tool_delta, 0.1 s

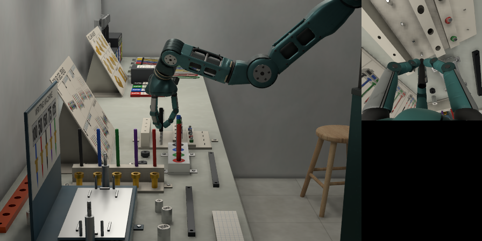R -57 485 1827, 0 100 0, 52 0 -85, 9, tips 0 -12 152, 11 7 152, -11 6 153. Base. Camera 564, 0 25 97, 100 -1 0

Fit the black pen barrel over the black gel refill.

R500512457500500500491t500504498i495497497m505496497 B500500500
